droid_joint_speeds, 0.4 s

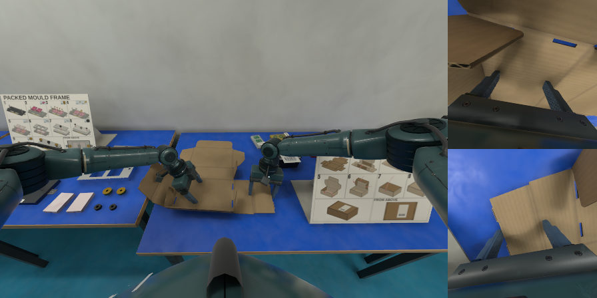R joints 90 28 -120 84 105 -65 56, 458 -151 19, -18 5 -98, 13 99 3, 82. L joints 80 38 -107 88 102 -50 -52, 474 112 17, -3 -39 -92, 100 -7 0, 90. Torso joints 386. Base. Head 0 40. Camera 111 -1 544, 77 0 -64, 0 -100 0

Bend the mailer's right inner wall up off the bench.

[0.09, -0.09, 0.04, -0.06, 0.17, -0.22, -0.23, 0.27, 0.00, 0.00, 0.00, 0.00, 0.00, 0.00, 0.00, 0.18, -0.001, 0.000, 0.000, 0.000, 0.00, 0.00]
